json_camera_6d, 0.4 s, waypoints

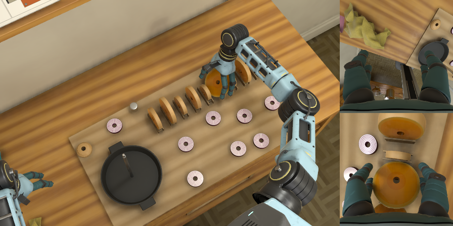R 163 -107 1497, -19 62 76, -61 -68 40, 95, tips 19 -57 133, 19 54 134, -19 61 132, -19 -61 132. L -381 229 1120, 2 39 92, 62 -72 29, 112, tips 19 66 131, 19 -66 131, -19 -66 131, -19 66 131. Base. Camera 1408, -2 -39 -92
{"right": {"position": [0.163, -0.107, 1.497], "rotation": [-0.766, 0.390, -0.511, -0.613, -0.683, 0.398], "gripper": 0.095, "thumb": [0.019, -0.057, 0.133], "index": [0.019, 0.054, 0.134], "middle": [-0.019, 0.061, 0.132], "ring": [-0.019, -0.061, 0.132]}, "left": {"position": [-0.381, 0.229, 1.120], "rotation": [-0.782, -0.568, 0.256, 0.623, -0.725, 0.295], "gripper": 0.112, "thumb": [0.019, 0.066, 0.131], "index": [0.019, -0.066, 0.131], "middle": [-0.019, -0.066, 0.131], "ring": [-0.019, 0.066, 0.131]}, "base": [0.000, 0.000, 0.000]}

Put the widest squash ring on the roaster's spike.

{"right": {"position": [0.163, -0.110, 1.491], "rotation": [-0.766, 0.390, -0.512, -0.613, -0.683, 0.398], "gripper": 0.078, "thumb": [0.019, -0.050, 0.134], "index": [0.019, 0.043, 0.135], "middle": [-0.019, 0.043, 0.135], "ring": [-0.019, -0.044, 0.135]}, "left": {"position": [-0.381, 0.229, 1.120], "rotation": [-0.782, -0.569, 0.255, 0.623, -0.725, 0.294], "gripper": 0.112, "thumb": [0.019, 0.066, 0.131], "index": [0.019, -0.066, 0.131], "middle": [-0.019, -0.066, 0.131], "ring": [-0.019, 0.066, 0.131]}, "base": [0.000, 0.000, 0.000]}
